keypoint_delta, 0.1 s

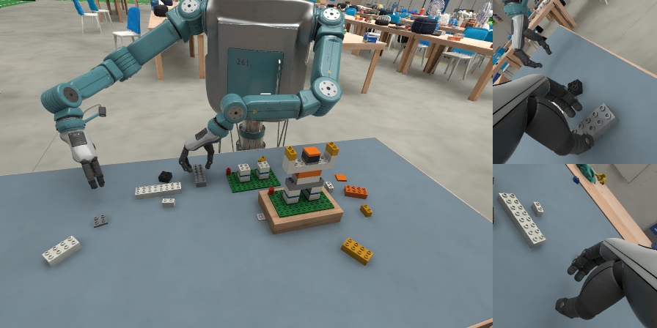R -396 465 562, 0 100 0, 55 0 -84, 41, tips 15 19 124, 24 75 125, 6 74 125. L -125 478 658, 0 100 0, 96 0 26, 40, tips 15 -19 124, 23 -75 126, 6 -74 125. Base. Camera 524, 3 57 82, 100 -6 0

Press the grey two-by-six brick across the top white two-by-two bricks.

R500500500498500504503500497t500500500i500500500m500500500 L500508498t500500500i500500500m500499500
